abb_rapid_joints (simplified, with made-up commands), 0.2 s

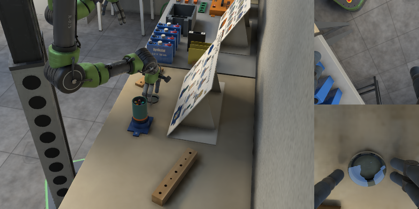R joints -26 -19 100 21 -46 147, 348 -58 875, 0 0 -100, -65 -76 0, 68, tips 0 -43 145, 12 43 147, -12 42 147. L joints 31 -16 126 -42 -105 -104, 272 421 1042, 0 0 -100, -51 86 0, 126, tips 0 75 145, 12 -74 147, -12 -74 147. Torso joints 813. Base. Camera 35 -1206 1802, 22 74 -64, 96 -28 0
T_ROB_R: MoveAbsJ [-26.1,-19.0,100.1,21.1,-45.5,146.6], v10, fine, tool0;
T_ROB_R: g_MoveTo 67.9;
T_ROB_R: Set_thumb [0.0,-42.6,145.3];
T_ROB_R: Set_index [11.5,42.6,146.8];
T_ROB_R: Set_middle [-11.5,42.2,146.8];
T_ROB_L: MoveAbsJ [31.4,-16.2,126.2,-41.6,-104.6,-103.9], v10, fine, tool0;
T_ROB_L: g_MoveTo 126.1;
T_ROB_L: Set_thumb [0.0,75.2,145.4];
T_ROB_L: Set_index [11.5,-74.1,146.5];
T_ROB_L: Set_middle [-11.5,-74.1,146.5];
Set_torso [813.0];
Set_base [0.0,0.0,0.0];

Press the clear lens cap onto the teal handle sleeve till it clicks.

T_ROB_R: MoveAbsJ [-26.0,-18.7,98.9,21.5,-44.6,146.0], v30, fine, tool0;
T_ROB_R: g_MoveTo 67.5;
T_ROB_R: Set_thumb [0.0,-42.1,145.3];
T_ROB_R: Set_index [11.5,42.2,146.8];
T_ROB_R: Set_middle [-11.5,41.6,146.8];
Set_base [0.2,0.0,0.0];
